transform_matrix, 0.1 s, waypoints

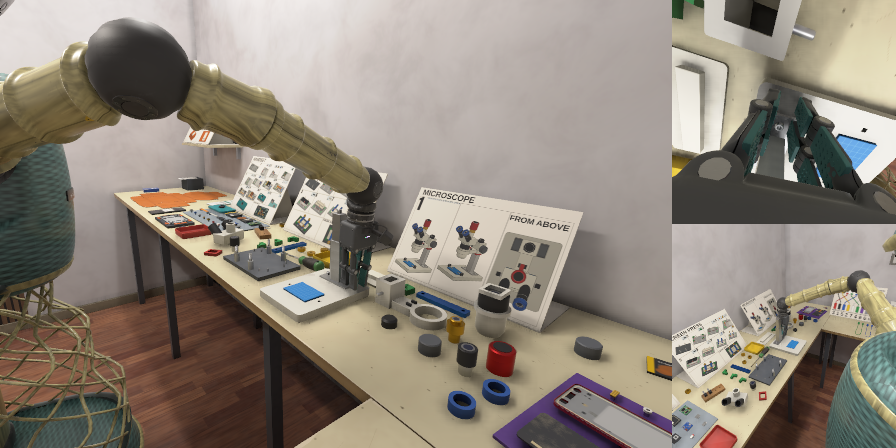R 836 -393 48, -3 8 -100, -96 -29 0, 21. Base. Camera 461 -1110 393, 40 88 -25, 91 -41 2
matrix: 0.292 -0.956 -0.029 0.836 -0.953 -0.293 0.079 -0.393 -0.084 0.004 -0.996 0.048; gripper: 0.021
base: 0.000 0.000 0.000

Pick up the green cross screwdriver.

matrix: 0.286 -0.958 -0.022 0.871 -0.955 -0.287 0.076 -0.383 -0.079 -0.001 -0.997 0.099; gripper: 0.040
